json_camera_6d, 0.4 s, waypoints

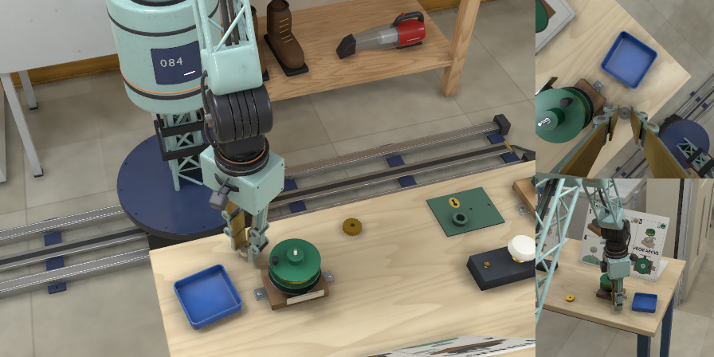R -40 122 1243, 1 66 75, -78 -46 42, 29. Camera 1052, -1 -67 -75
{"arm": {"position": [-0.040, 0.122, 1.243], "rotation": [-0.624, 0.588, -0.515, -0.782, -0.462, 0.419], "gripper": 0.029}}

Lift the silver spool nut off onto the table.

{"arm": {"position": [-0.040, 0.131, 1.253], "rotation": [-0.623, 0.586, -0.517, -0.782, -0.460, 0.421], "gripper": 0.020}}
